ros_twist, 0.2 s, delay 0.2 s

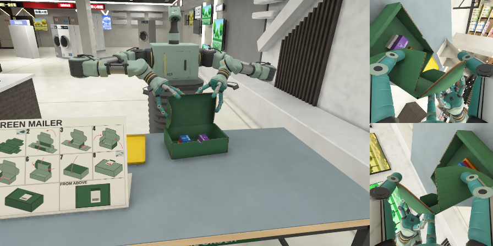R 476 -86 224, 57 60 -56, -76 11 -65, 125, tips 0 -74 148, 65 36 148, -55 32 148. L 480 69 224, 53 -60 -60, 77 5 63, 119, tips 0 67 147, 60 -32 147, -58 -33 147. Base. Camera 1471 -312 553, -89 24 -39, 25 97 2

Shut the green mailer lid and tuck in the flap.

right_twist: {linear: {x: 0.050, y: 0.001, z: -0.024}, angular: {x: 0.12, y: 0.28, z: 0.03}}
right_gripper: {position: 0.105}
right_thumb: {thumb_x: 0.000, thumb_y: 0.032, thumb_z: 0.001}
right_index: {index_x: -0.023, index_y: -0.018, index_z: 0.001}
right_middle: {middle_x: 0.027, middle_y: -0.017, middle_z: -0.001}
left_twist: {linear: {x: 0.048, y: 0.000, z: -0.025}, angular: {x: -0.01, y: 0.37, z: -0.01}}
left_gripper: {position: 0.119}
left_thumb: {thumb_x: 0.000, thumb_y: 0.009, thumb_z: -0.002}
left_index: {index_x: 0.010, index_y: -0.009, index_z: -0.002}
left_middle: {middle_x: -0.006, middle_y: -0.005, middle_z: -0.003}
cmd_vel: {linear: {x: 0.000, y: 0.000}, angular: {z: 0.00}}
